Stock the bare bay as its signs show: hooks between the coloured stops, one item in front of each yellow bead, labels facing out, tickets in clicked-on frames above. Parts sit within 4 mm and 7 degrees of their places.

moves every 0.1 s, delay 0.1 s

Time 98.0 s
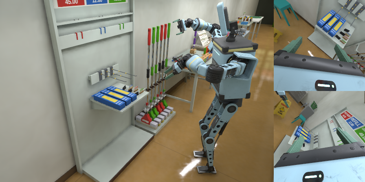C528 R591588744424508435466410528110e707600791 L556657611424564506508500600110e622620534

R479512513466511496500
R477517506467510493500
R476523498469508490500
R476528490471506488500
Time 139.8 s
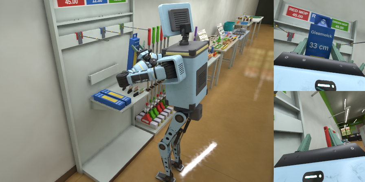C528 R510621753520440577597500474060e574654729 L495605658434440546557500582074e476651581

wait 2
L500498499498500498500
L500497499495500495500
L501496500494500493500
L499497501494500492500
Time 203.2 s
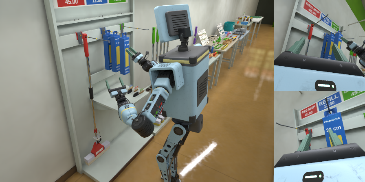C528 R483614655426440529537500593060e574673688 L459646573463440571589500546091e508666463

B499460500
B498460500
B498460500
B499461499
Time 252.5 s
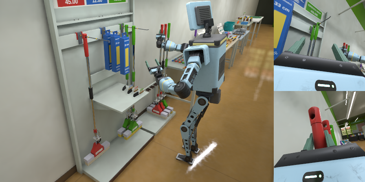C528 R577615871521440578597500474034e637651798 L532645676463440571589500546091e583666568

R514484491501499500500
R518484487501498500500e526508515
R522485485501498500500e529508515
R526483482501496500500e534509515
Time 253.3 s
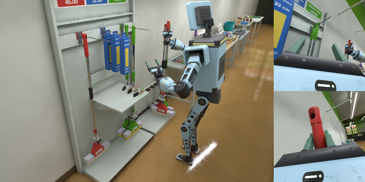C528 R594604858511441580599499485034e662659810 L532646676463440571589500546091e583666568

R518487467501487502500e530503506
R510490464501486502500e521503503
R505489460501486502500e513502501
R497494457500487502500e502504498
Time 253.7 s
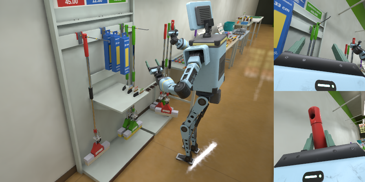C528 R602599844495440580600498505034e676660813 L532645676463440571589500546091e583666568

R490495455500488502500e491505496
R484496452500488502500e481507493
R480498449500488501500e475509491
R479498449501489501500e472509489
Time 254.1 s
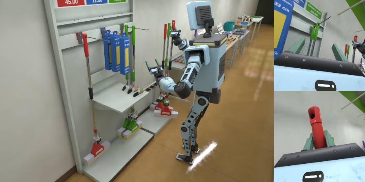C528 R600597827482440578598499522034e673663811 L532646676463440571589500546091e583666568

R478497449501489501500e470508487
R478497450501488500500e470507485
R478498449501488500500e469506484
R478499448501488500500e469505482
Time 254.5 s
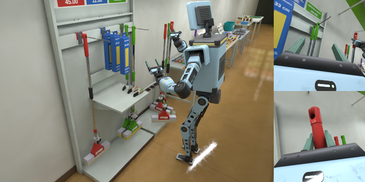C528 R590597802468440573591500541034e660666805 L532646676463440571589500546091e583666568

R479498449501488500500e469504480
R480498450500488500500e471503480
R480499452500488500500e473502480
R482498454500486500500e477501481
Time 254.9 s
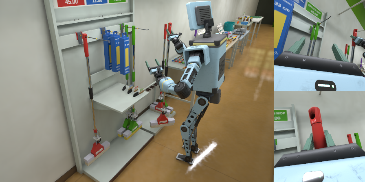C528 R581597780455440566583500556034e647669796 L532646676463440571589500546091e583666568

R482498456501485500500e481501483
R484498458501485500500e484500485
R485498459501484500500e487499487
R486498462501483499500e490499491
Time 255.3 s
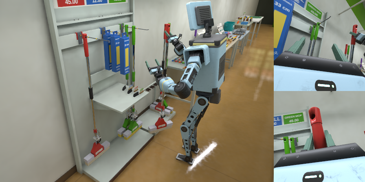C528 R573597760442440556569501572034e637669788 L532646676463440571589500546091e583666568

R487499465501483499500e492499493
R488499466501483499500e494499495
R490498469501484500500e495497496
R492498473500486500500e496497498
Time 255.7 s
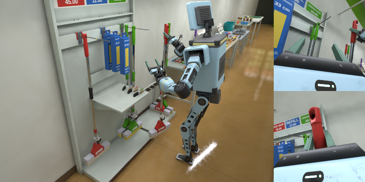C528 R567597744430440539548500588034e634670783 L532646676463440571589500546091e583666568

R493499477500488500500e496498498
R495498482500491500500e497498498
R495498486501493500500e497499499
R497498490501495499500e498498501
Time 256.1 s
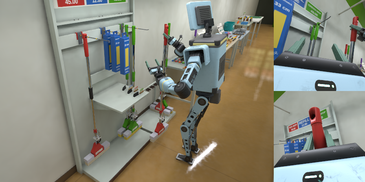C528 R565597734424440526531501595034e632669782 L532646676463440571589500546091e583666568

R498499495501497499500e499498502
R499497497e500497502
Re500499502
R500498500501500500500
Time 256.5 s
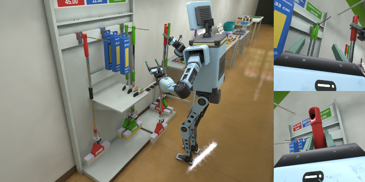C528 R564597731423440521526500597034e631669781 L532646676463440571589500546091e583666568

R500499500500500500500
hold
hold
hold
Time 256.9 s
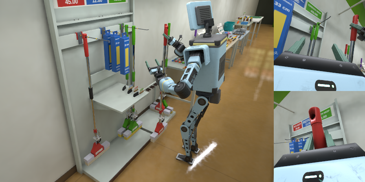C528 R564597731423440520526499597034e632668782 L532646676463440571589500546091e583666568

R501498500
hold
hold
hold
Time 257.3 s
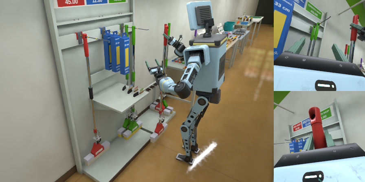C528 R564597731423440521526500597034e632669781 L532646676463440571589500546091e583666568

hold
B500502500
B500504500
B500506500
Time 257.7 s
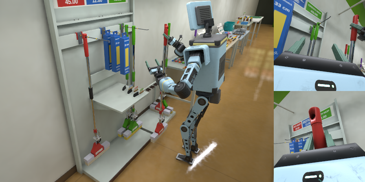C528 R564597731423440521526500597034e632668781 L532646676463440571589500546091e583666568

B500508500
B501509500
R500498500499500501500 B501511500
R499498500 B500513500
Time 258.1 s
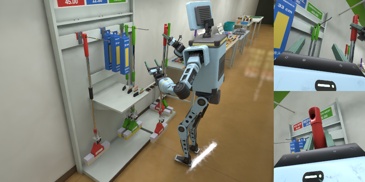C528 R562597728423440521526500597034e630668779 L530646673463440571589500546091e581666565

B500515500
B501517500
B501519500
R499499500501500499500 B501520500
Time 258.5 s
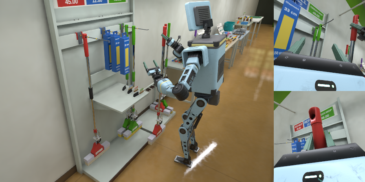C528 R558597722423439521526501597034e626669773 L526646668463440571589500546091e578666560

B501522500
B501524500
B501525500
B501526500
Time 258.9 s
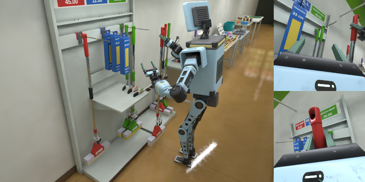C528 R553597715422440520526499597034e620668766 L521646660463440571589500546091e572666552

R500498501499500501500 B501528500
B501529500
R499498500499500501500 B501531500
R499498499 B501532500
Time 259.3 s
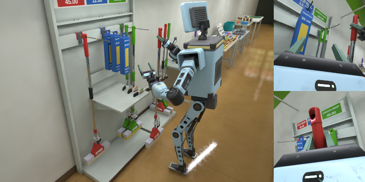C528 R546597705423440521526500597034e614668756 L514646651463440571589500546091e565666542

B501533499
B501534499
R500499500501500499500 B501536500
B501536500
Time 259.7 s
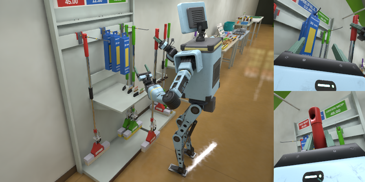C528 R538597693423439521526501597034e605669743 L506646639463440571589500546091e557666530

B502537500
B502538500
B501538500
B501539500
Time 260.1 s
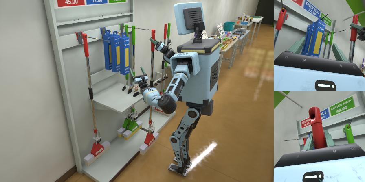C528 R528597680422440520526499597034e596668731 L496646626463440571589500546091e547666517

R501497500499500501500 B501540500
B502540500
B502540500
B502541500
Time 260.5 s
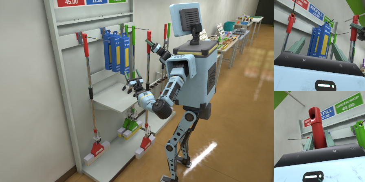C528 R518597666423440521526500597034e586669716 L486646611463440571589500546091e538666503

B501541500
R500498499501500499500 B501540500
B501540500
B502541499
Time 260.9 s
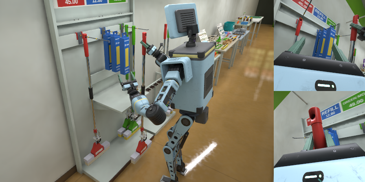C528 R508597651423440521526501597034e576669701 L476646596463440571589500546091e527666488

B502541499
R499498499 B502540500
B501539500
B501538500
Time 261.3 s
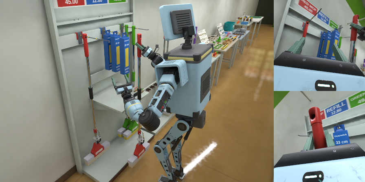C528 R498597637422441521526499597034e566668687 L466646582463440571589500546091e517666474

B501538500
B502538500
B502537500
B501536500
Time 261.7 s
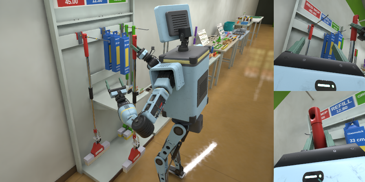C528 R488597623423440521526501597034e556669673 L456646568463440571589500546091e507666460

B501535500
B501534500
B501533500
B501532500
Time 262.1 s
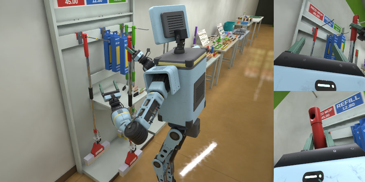C528 R480597610423440521526500597034e548668661 L448646556463440571589500546091e498666447

B501531500
R501498500500500501500 B501529500
B501528500
B501526500
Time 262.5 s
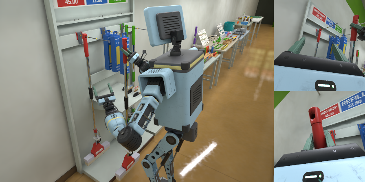C528 R472597599423440521526500597034e540668650 L440646545463440571589500546091e491666436

B501525500
B501523500
B501522499
B501520499
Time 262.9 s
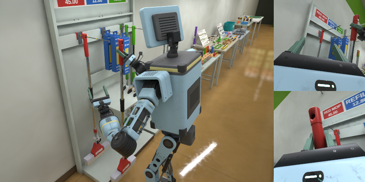C528 R465597590423440521526500597034e534669640 L433646536463440571589500546091e484666427

B501518500
B501516500
B500514500
B500513500
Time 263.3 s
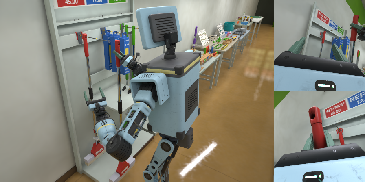C528 R461597584423440521526500597034e529669634 L428646529463440571589500546091e479666421

B500511500
B501509500
B501507500
B500505500
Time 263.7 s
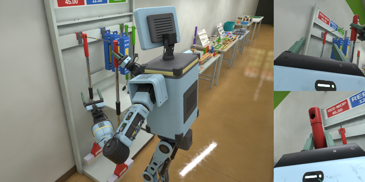C528 R458597579423440521526500597034e526669630 L426646525463440571589500546091e477666417

B500503500
hold
hold
hold
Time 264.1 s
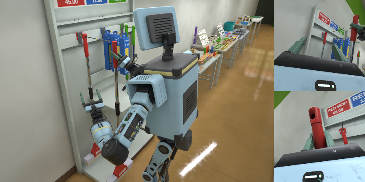C528 R457597578423440521526500597034e525669629 L425646524463440571589500546091e476666415

R500498502
R500498504
R499498509
R498498513
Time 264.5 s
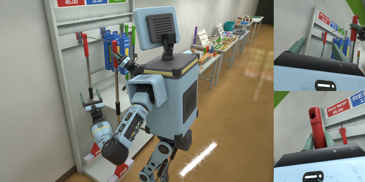C528 R457597579423440521526500597034e526669630 L425646524463440571589500546091e476666415

R498498518
R498498521
R498498523
R497498524
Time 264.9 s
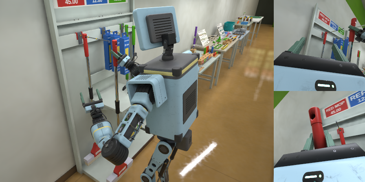C528 R456597587423440521526501597034e530668634 L425646524463440571589500546091e476666415

R497498523501500499500
R498498522
R498498519
R498498515
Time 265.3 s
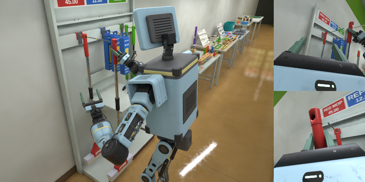C528 R455597595423440520526500597034e536667641 L425646524463440571589500546091e476666415

R499498510
R499498506498500501500
hold
R500498501
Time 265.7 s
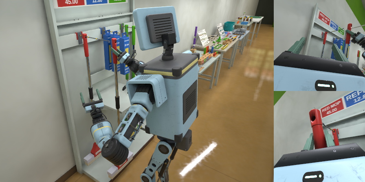C528 R454597602423440520526499597034e539666644 L425646524463440571589500546091e476666415

hold
hold
R500499500501500499500
R500499500502500499500
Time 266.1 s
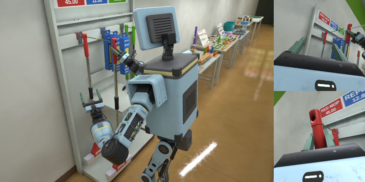C528 R454597602423440522526502597034e539667643 L425646524463440571589500546091e476666415

R500498499
R500497499502500500500
R499497500
R497497502
